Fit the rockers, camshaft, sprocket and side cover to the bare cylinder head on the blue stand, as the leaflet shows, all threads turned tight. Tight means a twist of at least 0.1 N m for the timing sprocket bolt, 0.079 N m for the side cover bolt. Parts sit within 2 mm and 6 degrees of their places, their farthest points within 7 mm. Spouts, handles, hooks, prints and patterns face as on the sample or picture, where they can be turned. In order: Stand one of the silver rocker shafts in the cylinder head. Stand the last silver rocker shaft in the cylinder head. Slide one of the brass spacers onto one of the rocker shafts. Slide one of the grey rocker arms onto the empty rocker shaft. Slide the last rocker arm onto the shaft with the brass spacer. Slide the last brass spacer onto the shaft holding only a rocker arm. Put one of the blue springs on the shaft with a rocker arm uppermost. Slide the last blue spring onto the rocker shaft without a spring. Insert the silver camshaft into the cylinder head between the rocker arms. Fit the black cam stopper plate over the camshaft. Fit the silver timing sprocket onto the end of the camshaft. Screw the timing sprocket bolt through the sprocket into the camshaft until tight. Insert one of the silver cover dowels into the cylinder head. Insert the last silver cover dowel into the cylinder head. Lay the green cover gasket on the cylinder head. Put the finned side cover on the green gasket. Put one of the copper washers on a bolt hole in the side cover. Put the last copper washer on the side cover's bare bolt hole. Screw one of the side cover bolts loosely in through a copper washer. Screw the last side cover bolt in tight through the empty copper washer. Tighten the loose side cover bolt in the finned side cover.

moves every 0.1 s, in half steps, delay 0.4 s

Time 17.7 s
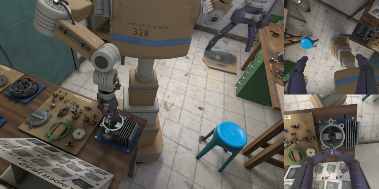C549 R477663356500600500587500451003t500490645i500510646e435569381 L582581381500600500400500491126t500575646i500426647e601514439

R499512502499500497500e503504499
R499530502497500497500
R499542502497500497500
R499550502
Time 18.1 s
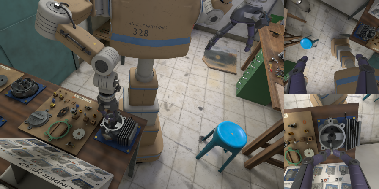C549 R477665356500600499588499452003t500490645i500510646e435570381 L582581381500600500400500491126t500575646i500426647e601514439

R499542502499500497500
R499532504
R499516504
hold
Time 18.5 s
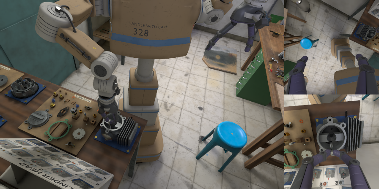C549 R477671356502600498588497452003t500490645i500510646e435573380 L582581381500600500400500491126t500575646i500426647e601514439

hold
hold
R501498503
R501504503
